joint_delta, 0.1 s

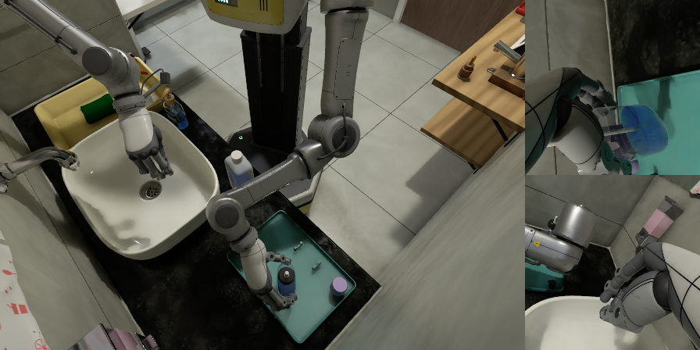R joints 99 51 -106 117 -144 36 -88, 565 -31 247, 9 19 -98, 83 53 18, 3, tips 17 41 134, 26 60 135, 7 60 135, -11 44 72. L joints 35 18 -40 72 -16 -98 38, 673 305 81, -26 65 -72, -95 -32 6, 71, tips 11 -7 134, 25 -94 136, 7 -94 135, -11 -89 131. Torso joints 770. Base. Camera 844 350 856, -47 -22 -85, -36 93 -4

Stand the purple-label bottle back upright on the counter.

Rt500500500m500500500r500500500 L495501513512509503503486t500478498i499513499m500507499r500501500 B500500500
